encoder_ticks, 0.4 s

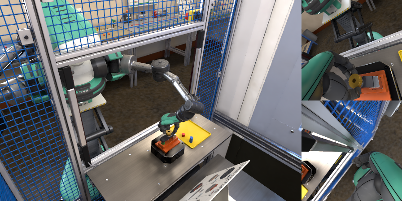R joints 107 58 -32 139 -58 109 -7, 281 -106 378, 18 79 -58, 35 -60 -72, 96, tips 15 -12 123, 21 106 124, 4 106 125, -13 107 122, -28 104 102. L joints 107 34 -101 53 126 -113 -130, 543 252 133, 0 -1 -100, 89 46 -1, 24, tips 16 -26 124, 24 -66 126, 6 -64 125, -10 -43 56, -22 -42 51. Torso joints 192. Base. Camera 1100 -258 821, -67 48 -56, 57 82 2
3263,2705,1683,3631,1386,3283,1966,96,15,-12,123,21,106,124,4,106,125,-13,107,122,-28,104,102,3262,2435,904,2646,3484,766,569,24,16,-26,124,24,-66,126,6,-64,125,-10,-43,56,-22,-42,51,192,0,0,2048

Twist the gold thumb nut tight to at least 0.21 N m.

3263,2704,1683,3630,1386,3283,1966,96,15,-12,123,21,106,124,4,106,125,-13,107,122,-28,104,102,3260,2440,906,2648,3487,773,586,24,16,-25,124,24,-67,126,6,-65,125,-10,-42,56,-21,-41,51,192,0,0,2048
